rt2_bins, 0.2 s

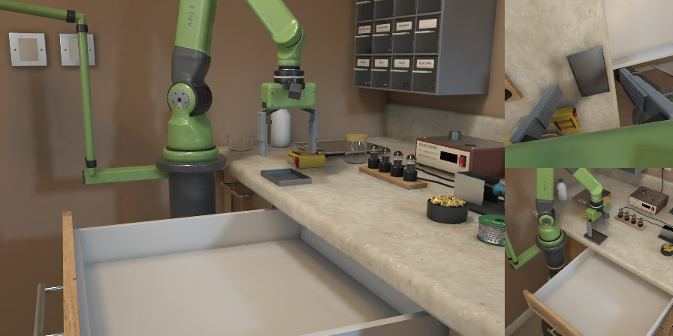R 173 173 981, 0 0 -100, 0 -100 0, 104. Camera 1179 -273 1172, -92 33 -21, 34 94 0

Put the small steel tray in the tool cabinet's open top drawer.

0 126 127 117 128 128 128 0
